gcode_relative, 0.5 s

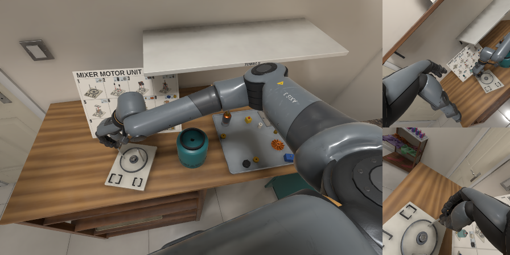R 525 128 1043, 1 4 -100, 44 90 4, 8, tips 17 36 123, 25 60 124, 6 60 125, -14 42 57. L 390 328 1487, 0 1 -100, -94 35 0, 96, tips 17 13 122, 29 -106 123, 6 -107 125, -18 -107 121. Base. Head -20 54. Camera 120 -25 1589, 56 -20 -80, -34 -94 0

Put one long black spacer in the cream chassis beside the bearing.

T1 G91 G1 X-0.7 Y0.5 Z-3.4 A0.0 B0.0 C0.0 S0.0
